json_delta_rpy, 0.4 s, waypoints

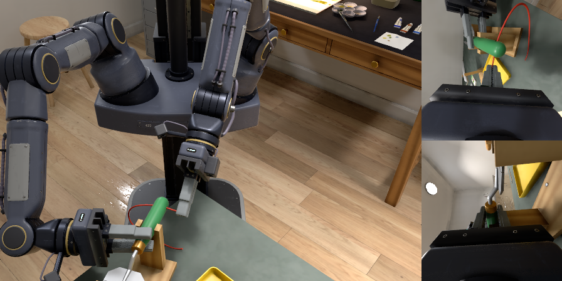R 626 -33 125, 5 100 0, 0 0 -100, 26. L 561 33 130, 78 -25 -58, -55 18 -82, 1. Base. Camera 1118 72 752, -78 2 -63, 2 100 1

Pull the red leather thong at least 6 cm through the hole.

{"right": {"position": {"x": -0.8, "y": -1.2, "z": -0.1}, "rotation": {"roll": -0.7, "pitch": -0.2, "yaw": 0.2}, "grip": 0.12}, "left": {"position": {"x": 14.7, "y": 43.8, "z": 0.0}, "rotation": {"roll": -0.3, "pitch": 0.1, "yaw": 0.0}, "grip": 0.00}, "base": {"forward": 0.0, "left": -0.1, "turn_left": 0.0}}
